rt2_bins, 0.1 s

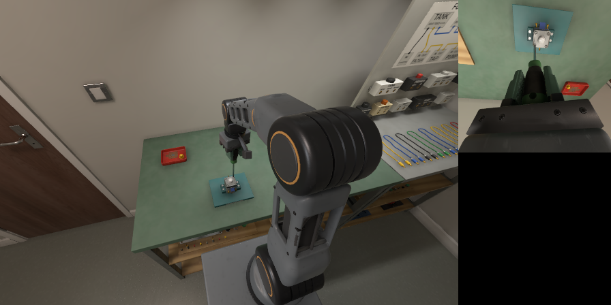R 443 11 231, 0 0 -100, -28 96 0, 31. Base. Head -15 47. Camera 16 146 715, 66 -18 -73, -26 -97 0

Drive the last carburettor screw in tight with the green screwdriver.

0 128 128 128 128 129 142 190 128 128 128 128 128
